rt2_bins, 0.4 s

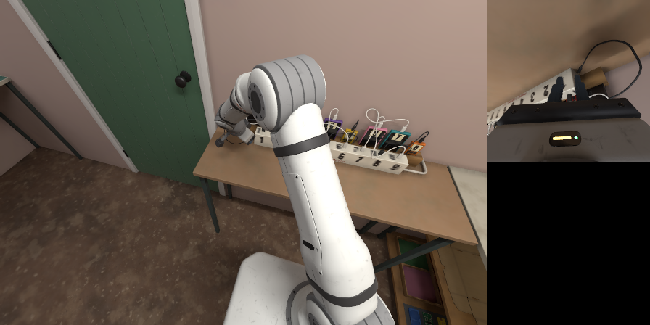R 594 341 86, 49 -18 -86, 47 88 9, 22. Base. Camera -4 172 705, 59 19 -78, 30 -95 0

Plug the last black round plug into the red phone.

0 158 146 105 111 122 140 204 128 128 128
